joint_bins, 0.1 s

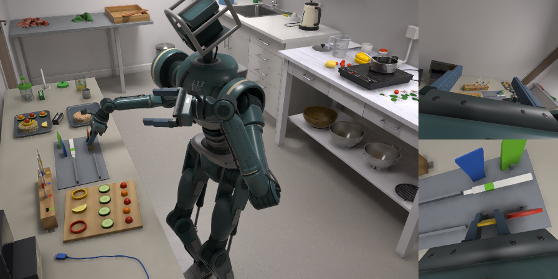R joints -28 35 32 107 41 -62 3, 343 -533 847, 51 -15 -84, -29 -96 0, 27. L joints 32 47 18 138 -91 69 27, 387 197 1331, 67 -74 -7, -69 -65 32, 110. Torso joints 465. Base. Camera 870 1055 1804, -54 -67 -51, -78 63 0

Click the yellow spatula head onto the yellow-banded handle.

127 130 131 133 130 123 130 0 128 128 128 128 128 128 128 255 128 128 128 128
